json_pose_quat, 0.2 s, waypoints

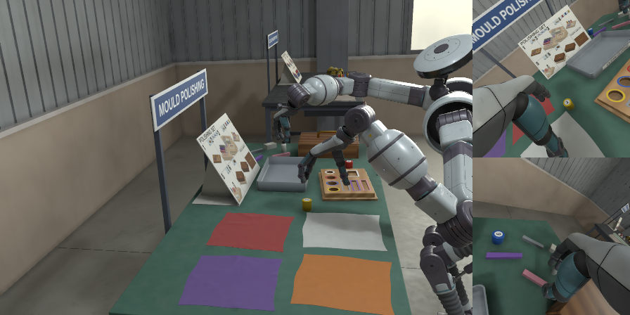R 853 19 102, -1 -1 -100, 77 -64 0, 44, tips 21 26 153, 30 90 155, 6 90 154. L 490 610 146, 0 0 -100, -100 0 0, 119, tips 21 14 152, 30 -130 154, 6 -130 154. Base. Camera 111 2077 733, 41 -85 -31, -91 -42 -6
{"right": {"position": [0.853, 0.019, 0.102], "rotation": [0.001, 0.904, 0.426, -0.007], "gripper": 0.044, "thumb": [0.021, 0.026, 0.153], "index": [0.030, 0.090, 0.155], "middle": [0.006, 0.090, 0.154]}, "left": {"position": [0.490, 0.610, 0.146], "rotation": [0.000, -0.707, 0.707, 0.001], "gripper": 0.119, "thumb": [0.021, 0.014, 0.152], "index": [0.030, -0.130, 0.154], "middle": [0.006, -0.130, 0.154]}, "base": [0.000, 0.000, 0.000]}

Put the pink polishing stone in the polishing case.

{"right": {"position": [0.861, 0.017, 0.071], "rotation": [0.003, 0.908, 0.419, -0.004], "thumb": [0.022, 0.025, 0.153]}, "left": {"rotation": [0.000, -0.707, 0.707, 0.000]}}
